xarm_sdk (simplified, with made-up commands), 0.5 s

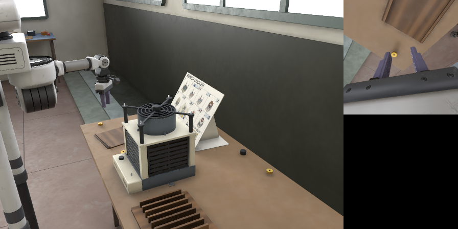R 557 505 157, 0 0 -100, -61 -79 0, 43. Base. Camera 248 -990 725, 38 83 -40, 90 -43 -2
arm.set_servo_cartesian([556.7, 504.7, 157.0, 179.8, -0.1, -37.9])
arm.set_gripper_position(335)
base.move(0.0, 0.0, 0.0)

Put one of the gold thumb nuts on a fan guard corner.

arm.set_servo_cartesian([530.3, 582.5, 80.4, 179.9, 0.1, -37.9])
base.move(0.2, 0.2, 0.0)
